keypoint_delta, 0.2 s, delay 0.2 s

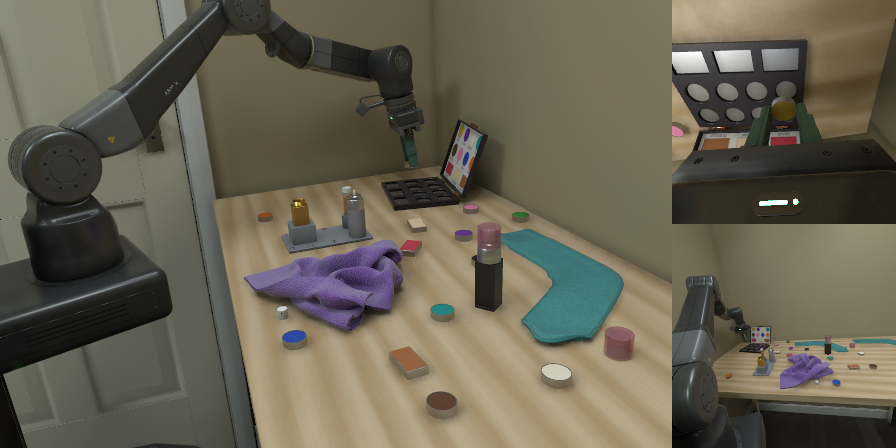R 150 323 1302, 16 99 2, -13 0 99, 31. Base. Camera 391, -3 34 94, 100 8 0

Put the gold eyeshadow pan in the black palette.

R546521507497499501505499493 B500500500
